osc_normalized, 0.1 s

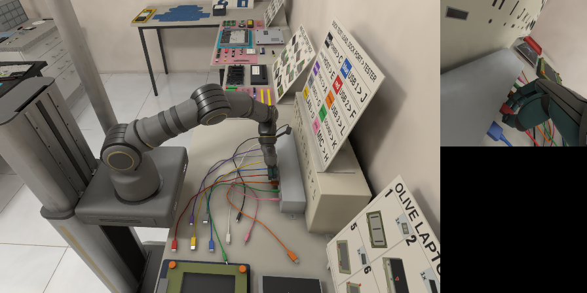R 481 154 45, 7 -3 -100, -2 -100 3, 11, tips 11 27 104, 20 50 105, 6 50 105. Base. Camera 386 -504 776, -10 74 -67, 100 8 -5

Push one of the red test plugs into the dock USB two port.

[0.006, -0.002, 0.004, 0.000, -0.012, -0.017, 1.00, 0.013, 0.042, -0.026, -0.003, -0.025, -0.011, -0.001, -0.029, -0.015, 0.000, 0.000, 0.000]
